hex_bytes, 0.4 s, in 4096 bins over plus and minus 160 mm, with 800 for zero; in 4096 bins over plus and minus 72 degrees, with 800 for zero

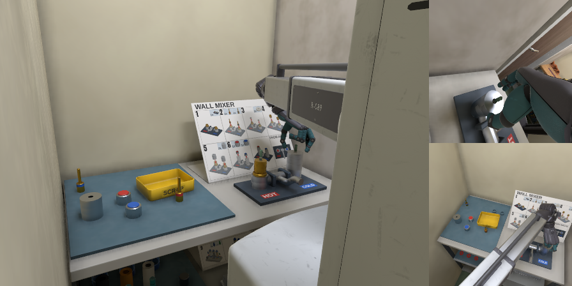R 292 298 999, 0 100 0, 90 0 -44, 63, tips 15 8 122, 24 86 123, 6 86 123, -9 32 78, -18 32 70. Base. Camera 433, 1 28 96, 100 -2 0

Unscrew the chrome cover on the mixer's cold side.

8047FE96F80080080067E7FF8487FC8017E78008007CC800800800800800800800800800800
